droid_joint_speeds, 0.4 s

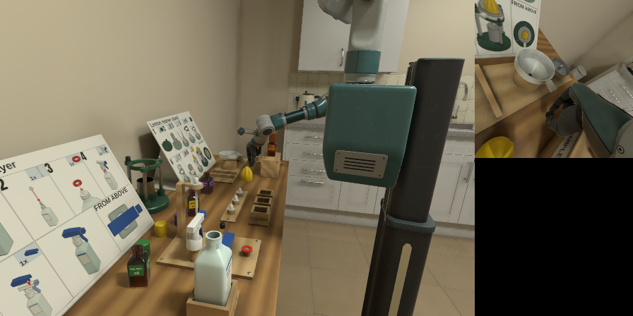R joints 96 86 -115 111 43 -68 92, 464 -463 47, 1 0 -100, 63 -78 0, 3, tips 15 32 124, 16 58 125, 7 44 69, -10 40 61, -21 40 55. Torso joints 650. Base. Camera 73 730 420, 35 -90 -27, -93 -37 3

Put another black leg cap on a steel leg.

[0.24, 0.03, 0.39, 0.27, 0.35, -0.42, -0.44, 1.00, 0.000, 0.000, 0.000, 0.000, 0.000, 0.000, 0.000, 0.000, -0.008, 0.000, 0.001, -0.004, -0.001, -0.001, -0.003, 0.000, 0.000, 0.000, 0.000]
